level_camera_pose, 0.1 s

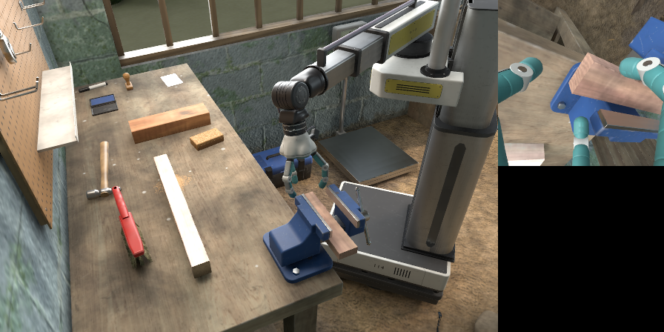R 98 698 816, 11 95 -28, 36 -30 -88, 82, tips 0 -49 147, 43 25 147, -42 25 147. Camera 1688, -4 61 79, 100 7 0
R525675454511595472536470412082t500500500i500500500m500500500

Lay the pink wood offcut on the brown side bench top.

R524681454511595471536469412083t500500499m499500500
